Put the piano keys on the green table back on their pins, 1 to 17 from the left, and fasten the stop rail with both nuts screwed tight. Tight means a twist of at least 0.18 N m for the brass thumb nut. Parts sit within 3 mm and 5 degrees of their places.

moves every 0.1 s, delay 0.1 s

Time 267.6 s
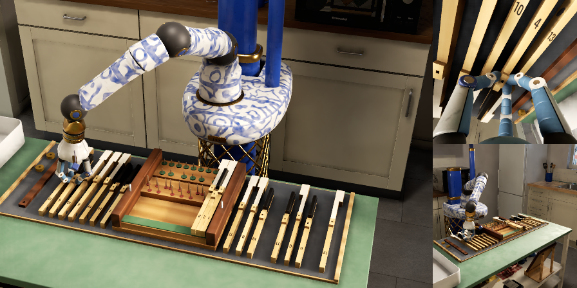C534 R395791640487599505405486529006t500485645i506507642m495507642e471688659

R501483500
R500483500
R500488500500500499500
R500494500
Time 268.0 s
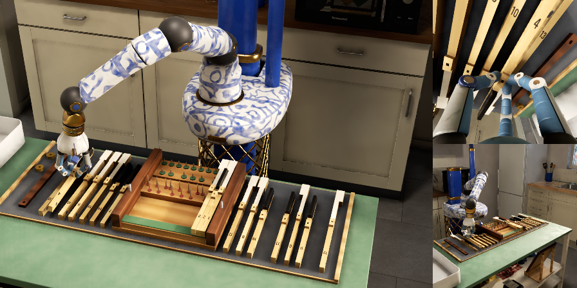C534 R395785640487599504405486529006t500485645i506507642m495507642e472685661

R500498500
hold
hold
hold
R501493500
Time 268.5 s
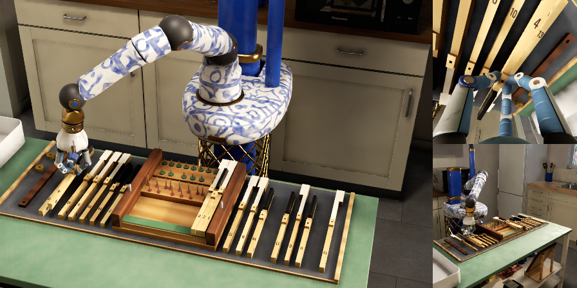C534 R395784639488599505405487529006t500485645i506507642m495507642e472685661

R504485499
R512476497499500500500m519484483
R521471495498500499500
R534474492
